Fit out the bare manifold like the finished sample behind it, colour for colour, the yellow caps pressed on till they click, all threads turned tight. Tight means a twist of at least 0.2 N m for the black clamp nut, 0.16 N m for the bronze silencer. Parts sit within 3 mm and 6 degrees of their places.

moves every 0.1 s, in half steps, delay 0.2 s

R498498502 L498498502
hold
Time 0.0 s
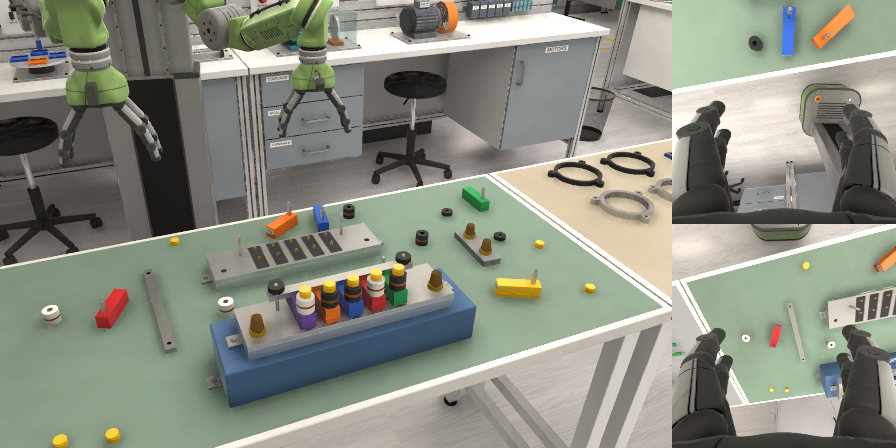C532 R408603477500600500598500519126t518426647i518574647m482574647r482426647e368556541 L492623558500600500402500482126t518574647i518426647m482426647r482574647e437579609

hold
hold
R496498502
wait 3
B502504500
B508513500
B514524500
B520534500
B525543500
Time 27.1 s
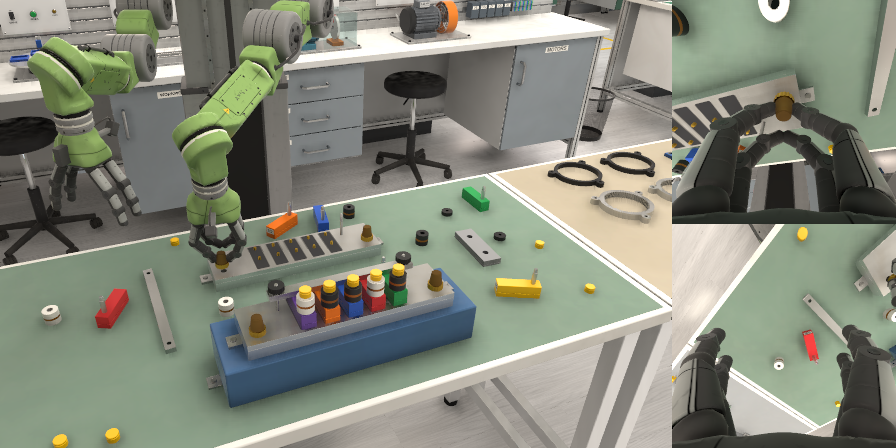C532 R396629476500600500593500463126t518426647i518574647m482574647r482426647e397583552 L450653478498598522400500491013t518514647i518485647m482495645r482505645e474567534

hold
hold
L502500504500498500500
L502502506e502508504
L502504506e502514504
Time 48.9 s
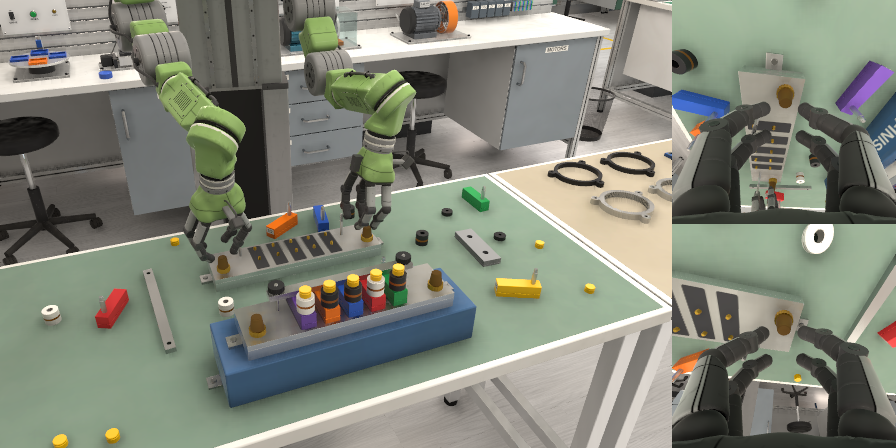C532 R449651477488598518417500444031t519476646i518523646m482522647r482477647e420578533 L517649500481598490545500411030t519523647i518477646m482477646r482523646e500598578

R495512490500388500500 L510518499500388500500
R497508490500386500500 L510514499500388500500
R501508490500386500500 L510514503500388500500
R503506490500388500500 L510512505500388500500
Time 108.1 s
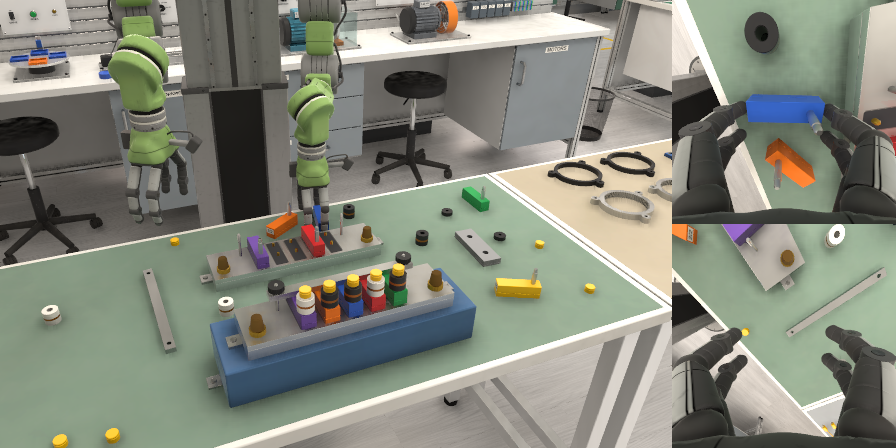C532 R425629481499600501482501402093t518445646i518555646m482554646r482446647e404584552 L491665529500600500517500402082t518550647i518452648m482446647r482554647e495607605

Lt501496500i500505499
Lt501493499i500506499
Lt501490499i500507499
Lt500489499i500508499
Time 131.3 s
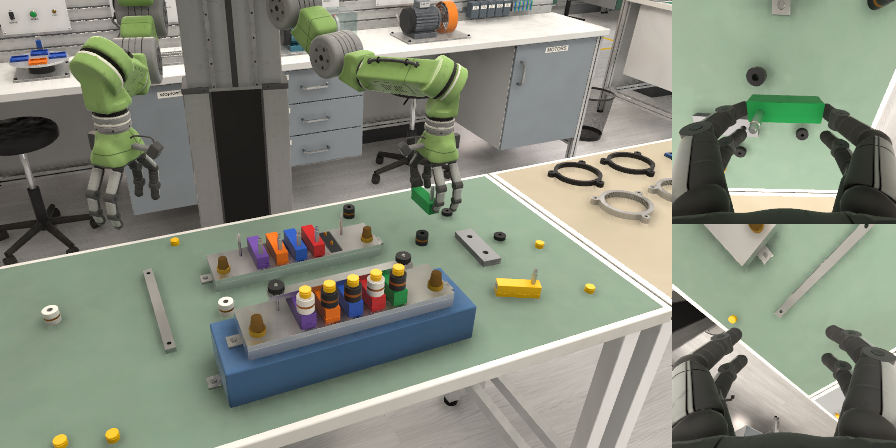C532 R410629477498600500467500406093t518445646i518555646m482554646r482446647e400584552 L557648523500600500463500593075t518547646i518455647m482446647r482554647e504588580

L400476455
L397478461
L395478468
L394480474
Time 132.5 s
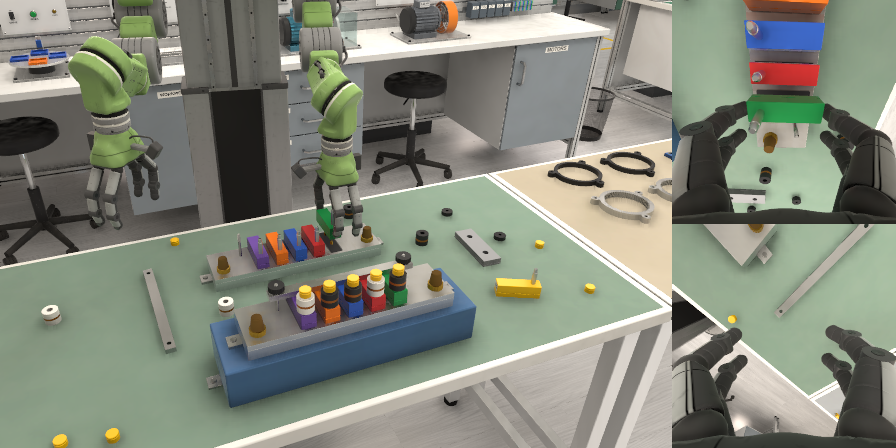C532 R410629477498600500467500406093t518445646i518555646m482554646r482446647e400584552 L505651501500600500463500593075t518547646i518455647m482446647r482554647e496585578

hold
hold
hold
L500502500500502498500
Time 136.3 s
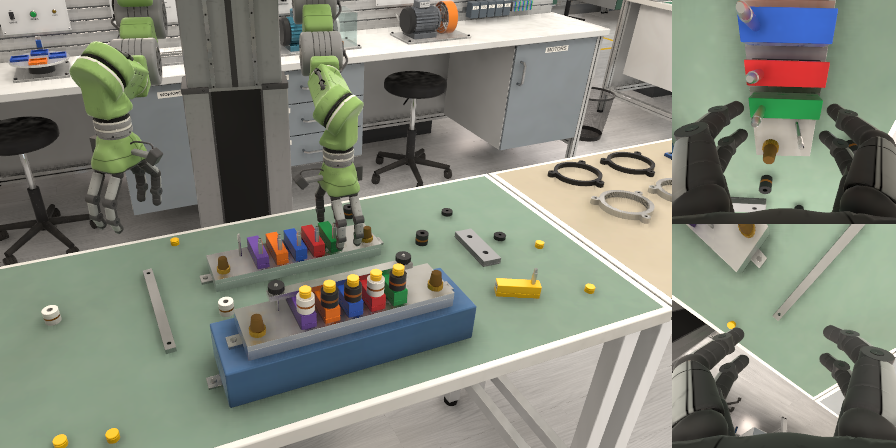C532 R411631475498600501459500409084t518450647i518550646m482550646r482450647e401584549 L506655501500600500463500593089t518554647i518449647m482449647r482551647e496587578

R541564433496570500500t500504500i500488500m500488500r500512500 L571440507502478500500
R540558439496562498500t500505500i500488500m500488500r500512500 L577444508502478500500
R530548450496550498500t500509500i500489500m500489500r500511500 L573444509500478500500
R518534471496530498500t500512500i500495500m500495500r500505500 L563450509500480498500
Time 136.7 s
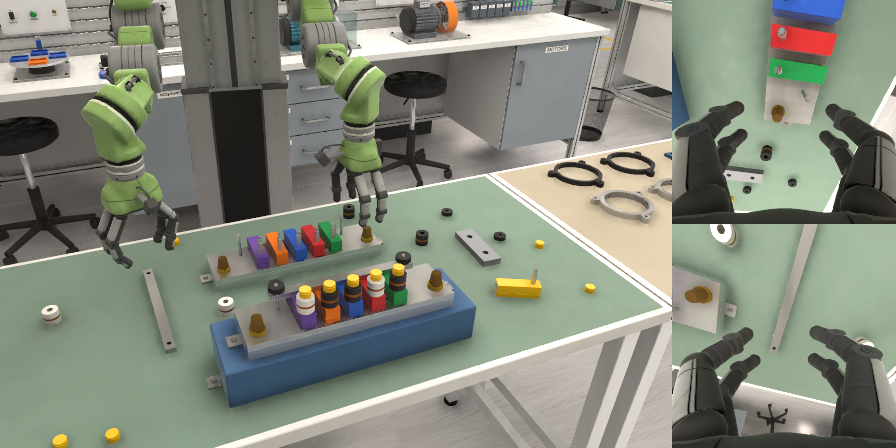C532 R419645461499600502422501438060t518459647i518535646m482535647r482464647e405584536 L517641502500600500452500588092t518555647i518447647m482446647r482554647e498581577

R505522492t500512500i500496500m500496500r500505500 L551460508500484498500
R500514502t500502499i500496499m500495499r500505499 L533472506500490500500
R500506502498500500500t500508498i500484496m500484496r500517496 L518482505500494500500
Rt500501500i500499500m500499500r500501500 L508492503
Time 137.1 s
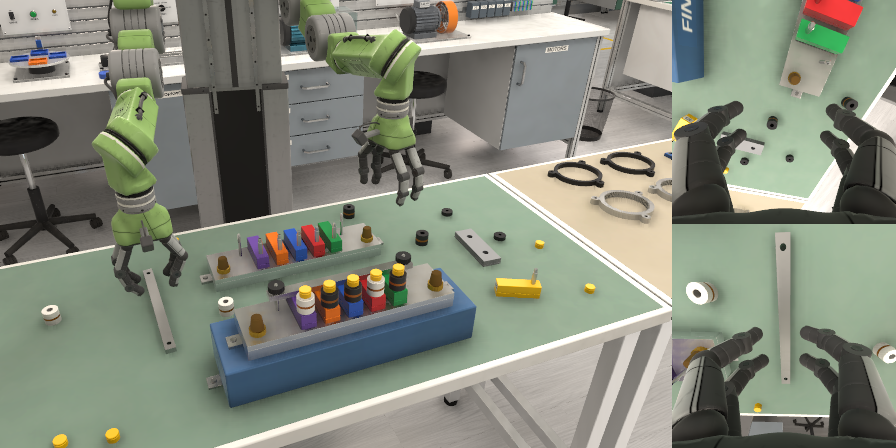C532 R424653454500600501409500459039t518471647i518526646m482526647r482473647e407584529 L532631503500600500440500580093t518555647i518446647m482446647r482554647e501577574

Rt500510498i500491497m500491497r500510497
Rt500500501i500508502m500507502r500492502
hold
hold
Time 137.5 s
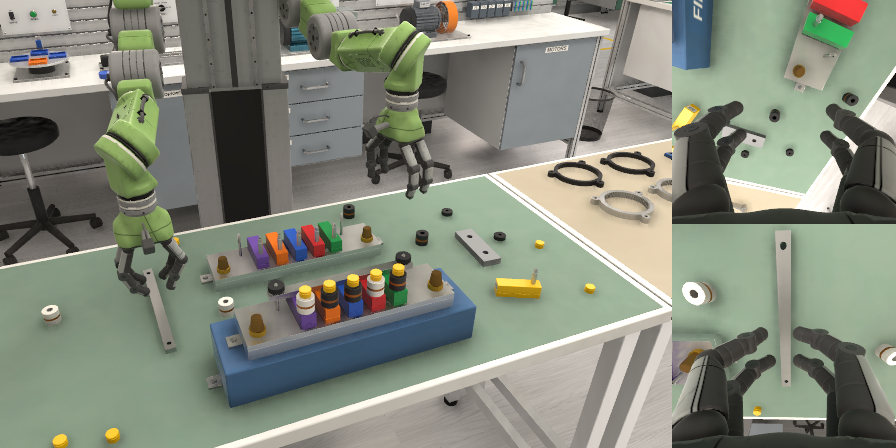C532 R424654454500600500409500459027t518476646i518519645m482519645r482481645e407585529 L534629503500600500437500578093t518555647i518446647m482446647r482554647e502576573

Rm500504501
R498500502r500499500
R498512500
R498528500
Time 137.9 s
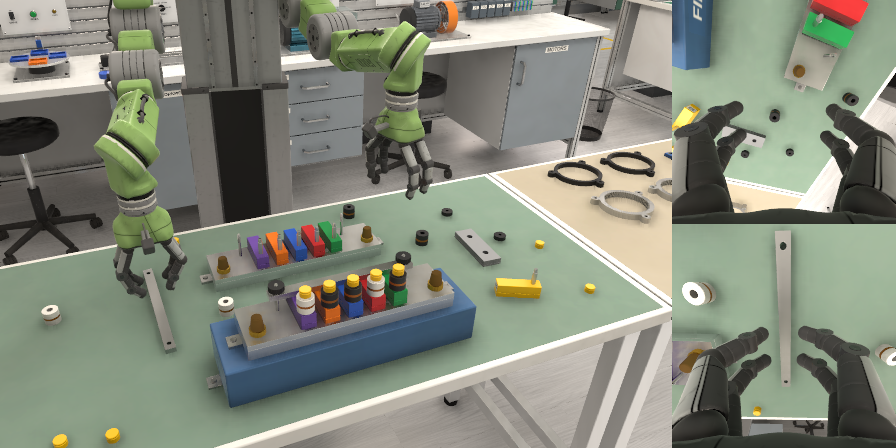C532 R424654454500600500409500459033t518476646i518524646m482523646r482476647e407585529 L534629503500600500438500578093t518555647i518446647m482446647r482554647e502576573

R498542500
R498550500498500500500
R498540500
R500524502
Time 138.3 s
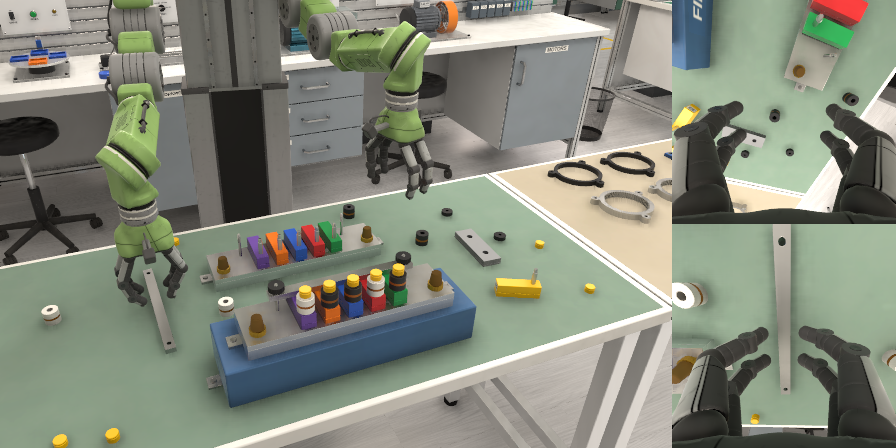C532 R424658454500600500409500459033t518476646i518525646m482524647r482476647e407586528 L534629503500600500438500578093t518555647i518446647m482446647r482554647e502576573

R500512504
hold
hold
Rt500505500i500495500m500494500r500505500
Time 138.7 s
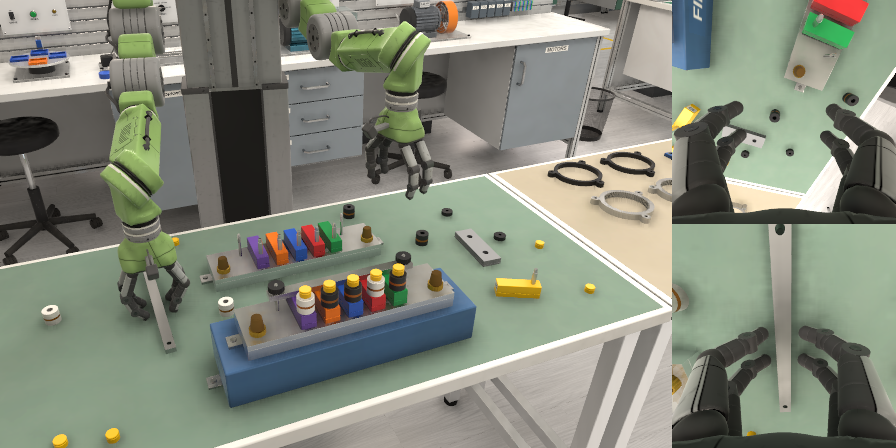C532 R424666453500600500409500459033t518476646i518525646m482524647r482476646e407588528 L534629503500600500438500578093t518555647i518446647m482446647r482554647e502576573

Rt500511500i500490500m500489500r500511500
Rt500511500i500489500m500488500r500511500
Rt500503499i500495499m500495499r500505499
R498502502t500510495i500484493m500483493r500516493
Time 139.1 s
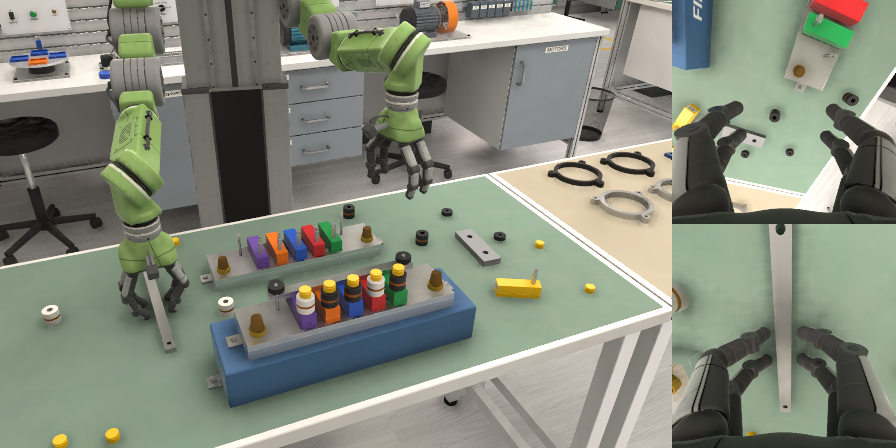C532 R424666453500600500409500459029t518478646i518523646m482523647r482477646e407588528 L534629503500600500438500578093t518555647i518446647m482446647r482554647e502576573

Rt500520490i500471485m500471484r500529485
Rt500526486i500465479m500464478r500536478
Rt500524487i500466480m500465479r500535479
R500490502
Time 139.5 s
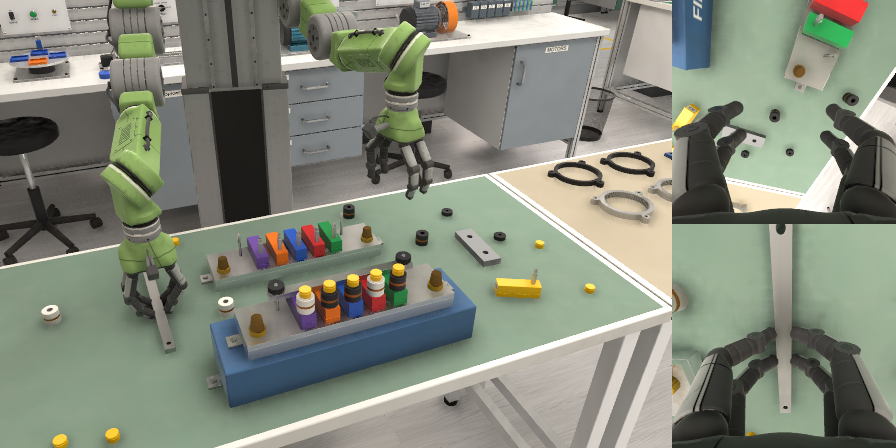C532 R424667453500600500409500459012t518486645i518514645m482514645r482486645e407588528 L534629503500600500438500578093t518555647i518446647m482446647r482554647e502576573

R500476502500500498500r500534480
R500450500
R498424500
R504406506500496500500
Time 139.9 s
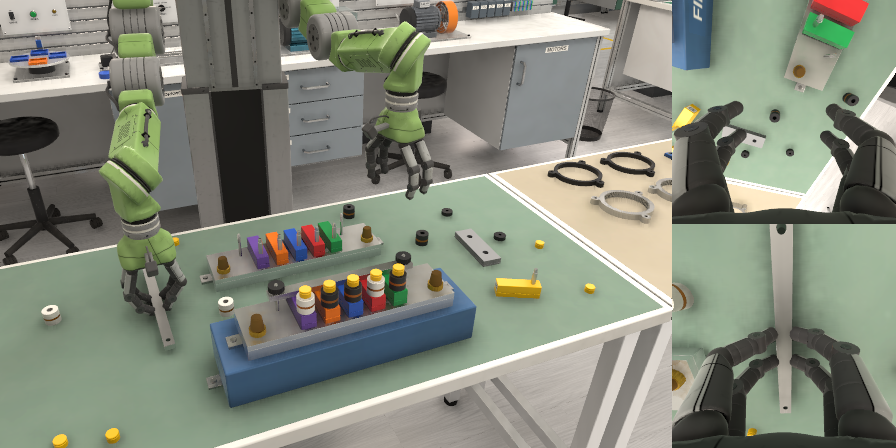C532 R424665454500600500409500459011t518487645i518514645m482514645r482486645e407588528 L534629503500600500438500578093t518555647i518446647m482446647r482554647e502576573

R517404517500488500500
R534422532500472500500
R554456546500456500500 L500500502
R568480557502446502500
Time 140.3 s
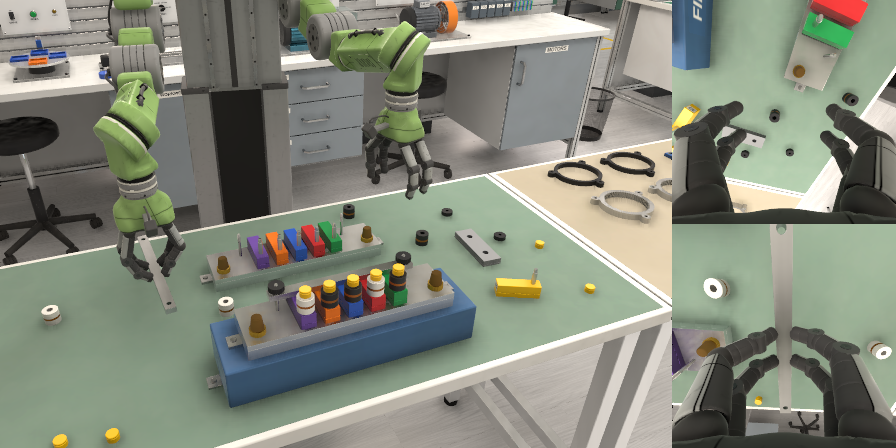C532 R426645456501600499412500453011t518487645i518514645m482514645r482486645e407583531 L534629503500600500438500578093t518555647i518446647m482446647r482554647e502576573

R575492559502444502500
R575496559500444500500
R575498559500442498500
R575496559502442500500
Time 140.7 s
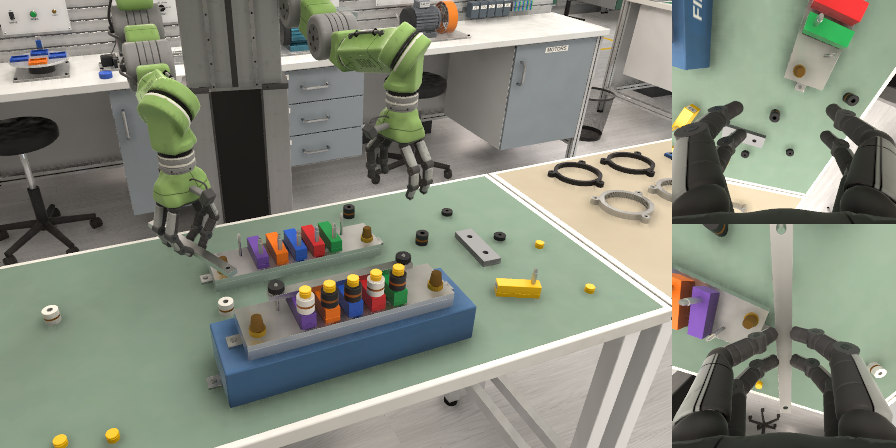C532 R441642467500600499437499422011t518487645i518514645m482514645r482486645e411583538 L534629503500600500438500578093t518555647i518446647m482446647r482554647e502576573

R574496557502442500500
R576496557500444498500
R576498557500444498500
R578496556500444500500
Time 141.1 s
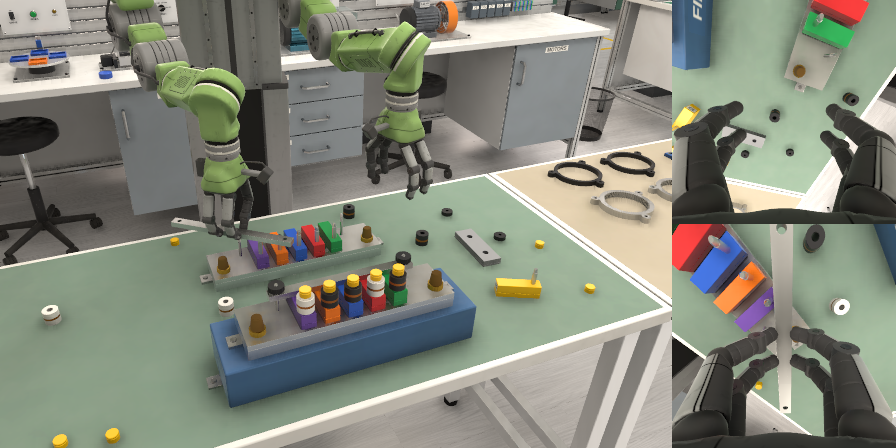C532 R456641478500600500471500404011t518487645i518514645m482514645r482486645e415584544 L534629503500600500438500578093t518555647i518446647m482446647r482554647e502576573

R578496554500444500500
R570498551500448500500
R559500544502456500500
R542504531502470498500
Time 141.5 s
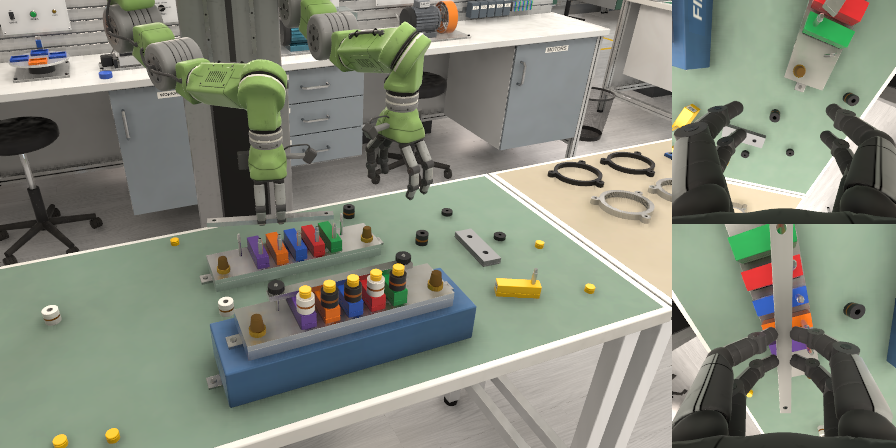C532 R475642491500600499519499402011t518487645i518514645m482514645r482486645e421584547 L534629503500600500438500578093t518555647i518446647m482446647r482554647e502576573

R519510515500486498500
R502510504
R498504502
R496500502
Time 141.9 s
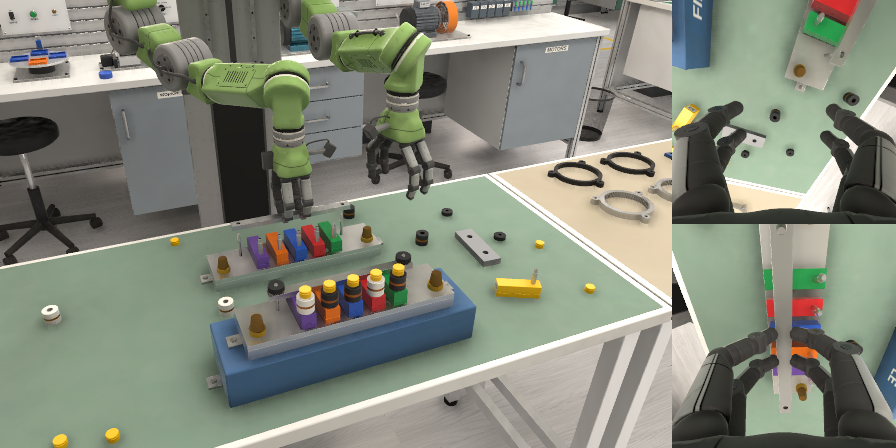C532 R483644497500600499537500407011t518487645i518514645m482514645r482486645e425585548 L535629503500600500438500578093t518555647i518446647m482446647r482554647e502576573

hold
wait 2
R496500502502500500500
R496504504
R496504504
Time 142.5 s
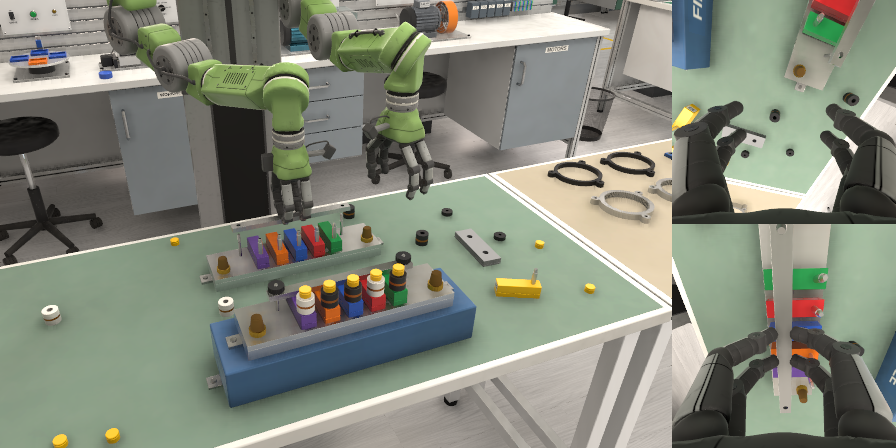C532 R483644497500600500537499407011t518487645i518514645m482514645r482486645e425585548 L534629503500600500438500578093t518555647i518446647m482446647r482554647e502576573

R496504502500498498500
R498504500
R498506502
R498510502
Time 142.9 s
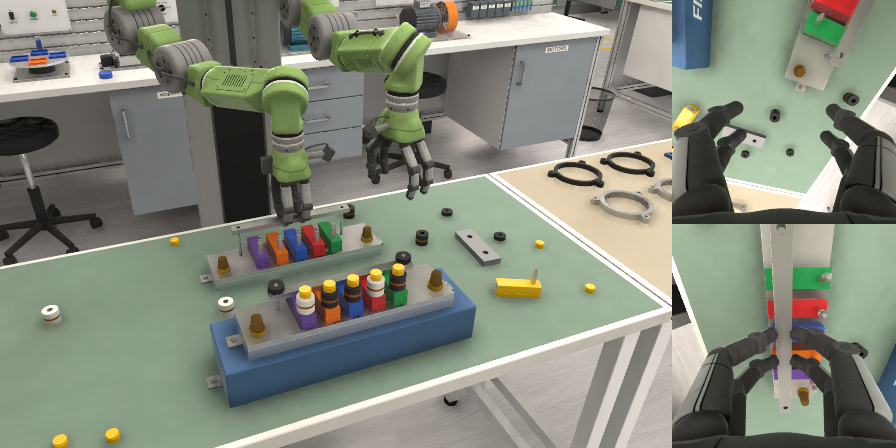C532 R482646497501600501537500407011t518487645i518514645m482514645r482486645e425586549 L534629503500600500438500578093t518555647i518446647m482446647r482554647e502576573

R498514502
R498516502
R498514502
R498512502
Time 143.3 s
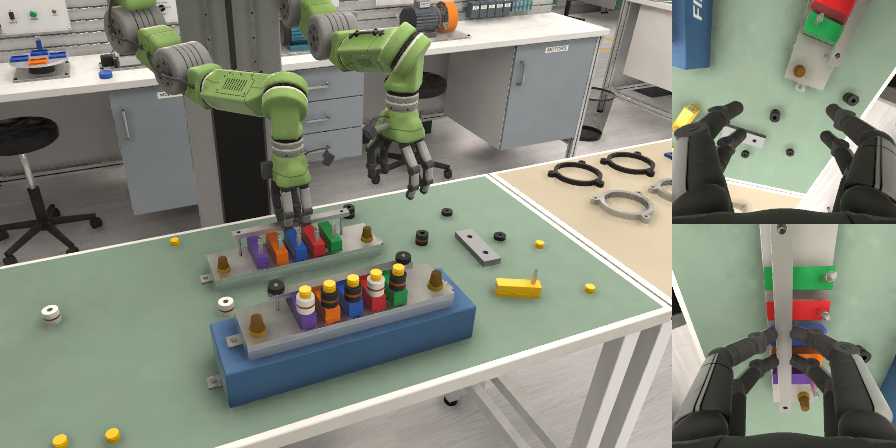C532 R482649497501600501537500407011t518487645i518514645m482514645r482486645e425587548 L534629503500600500438500578093t518555647i518446647m482446647r482554647e502576573

R498508502
R498506502
R498504502
R498502502
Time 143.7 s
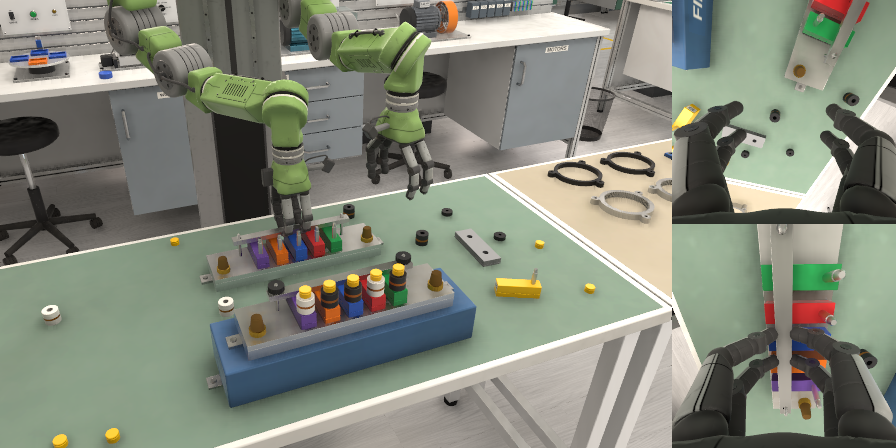C532 R482652497501600501537500407011t518487645i518514645m482514645r482486645e424588549 L534629503500600500438500578093t518555647i518446647m482446647r482554647e502576573

hold
hold
R498500502t500518492i500473486m500473486r500527486 Lt500495500i500502500m500502500r500498500
Rt500506498i500490497m500490497r500510497 Lt500489500i500507500m500508500r500493500
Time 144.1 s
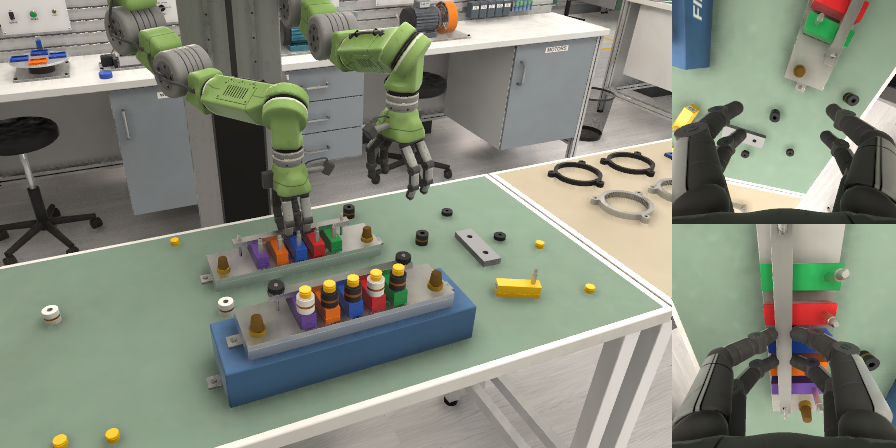C532 R482653497501600501537500407011t518487645i518514645m482514645r482486645e424588549 L534629503500600500438500578093t518555647i518446647m482446647r482554647e502576573

Rt500499500i500501500m500501500r500500501 Lt500487500i500511500m500511500r500489500
Rt500499500i500501500m500501500r500499500 Li500511500m500511500r500489500
Rt500499499i500501499m500501499r500499499 Li500511500m500511500r500489500
Rt500498499i500501499m500501499r500498499 Lt500498500i500512500m500512500r500488500
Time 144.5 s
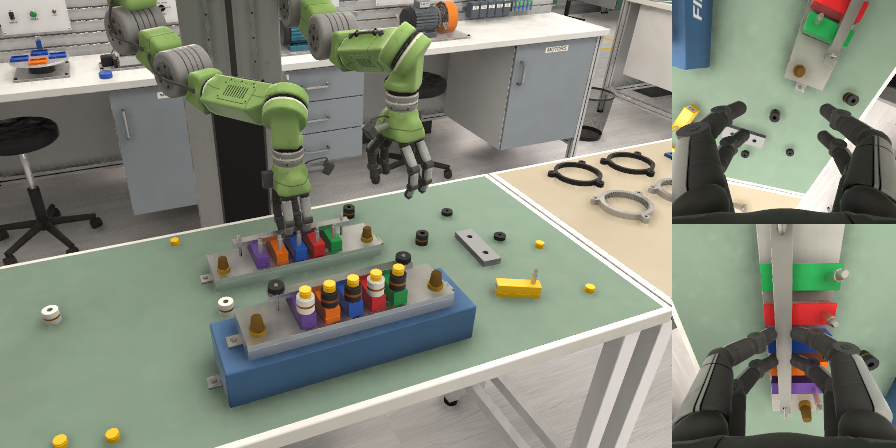C532 R482653497501600500537500407014t518485646i518515646m482515646r482485646e425588549 L534629503500600500438500578078t518545647i518452647m482452647r482549647e502576573

Rt500496500i500503500m500503500r500497500 Lt500497500i500512500m500512500r500488500
Ri500504500m500504500r500496500 Lt500493500i500512500m500512500r500488500
Rt500499500i500503500m500503500r500498500 Lt500488500i500505500m500505500r500495500
Rt500499500i500502500m500503500r500498500 Lt500488500i500505500m500505500r500495500
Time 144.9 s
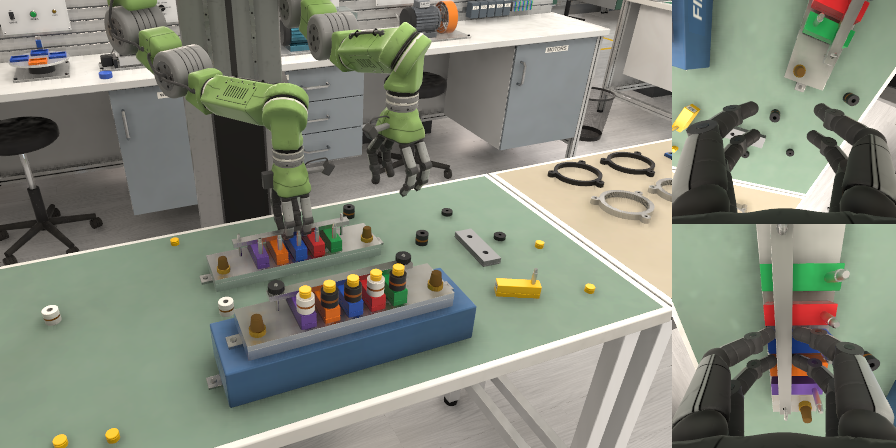C532 R482653497501600501537500407018t518483645i518517645m482517645r482483645e424588549 L534629503500600500438500578062t518541647i518463647m482463647r482537647e502576573

Rt500498501i500502501m500502501r500498501 Lt500495499i500510498m500510498r500490498
R498498500m500502501r500497501 Lt500498500i500503500m500503500r500497500
R498496500t500497501i500502501m500502501 L500500504t500495499i500506498m500506498r500494498
R498482502 L507504514502494498500t500498500i500497500m500497500r500503500
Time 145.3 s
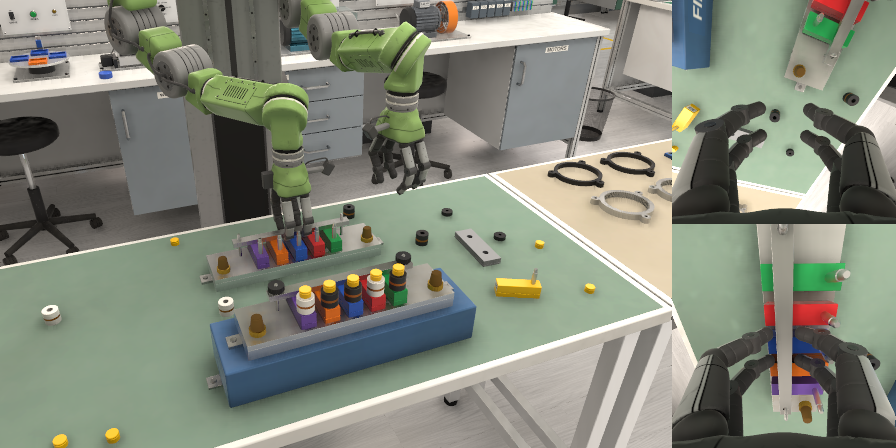C532 R482653497501600501537500407024t518480645i518520645m482521645r482480646e424588549 L534629503500600500438500578039t518528647i518473647m482473647r482527647e502576573

R494464500500502500500 L518512525502486498500
R476444496500506500500r500499500 L535524544504474496500m500497501r500503501
R453434491500512500500i500501500 L551534562506464496500i500498501
R425450483500522500500 L559538570506460494500
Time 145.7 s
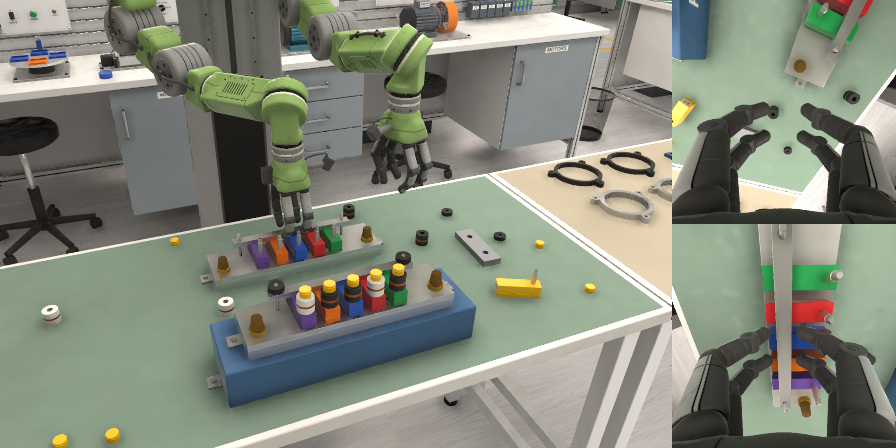C532 R482651497501600501537500407028t518478646i518522646m482522646r482478646e424587549 L536630505501600501435500576033t518526646i518476646m482476646r482524646e502577574

R402472477500528500500 L562540574506458494500
R392484474500530502500 L560542574506456496500
R390484474500530502500 L561542572508456495500
R392484474500530502500 L563542570508458495500
